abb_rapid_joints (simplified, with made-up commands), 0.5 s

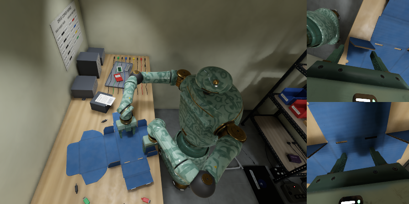R joints 103 25 -87 90 -121 103 123, 557 -72 866, 0 13 -99, -100 1 0, 70. L joints 111 29 -91 113 -119 108 135, 461 80 896, 1 -1 -100, 100 -9 1, 80. Torso joints 196. Base. Camera 696 425 1714, -34 -60 -73, -91 40 10
T_ROB_R: MoveAbsJ [102.9,25.1,-87.1,89.9,-120.8,102.6,123.2], v10, fine, tool0;
T_ROB_R: g_MoveTo 69.5;
T_ROB_L: MoveAbsJ [111.5,28.6,-91.4,112.5,-119.2,107.6,134.6], v10, fine, tool0;
T_ROB_L: g_MoveTo 80.0;
Set_torso [196.4];
Set_base [0.0,0.0,0.0];

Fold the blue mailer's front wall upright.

T_ROB_R: MoveAbsJ [101.9,25.0,-87.4,89.7,-120.8,101.8,122.7], v20, fine, tool0;
T_ROB_R: g_MoveTo 70.3;
T_ROB_L: MoveAbsJ [110.4,31.7,-93.3,111.1,-117.8,107.8,129.6], v80, fine, tool0;
T_ROB_L: g_MoveTo 52.9;
Set_base [0.0,-0.1,0.0];
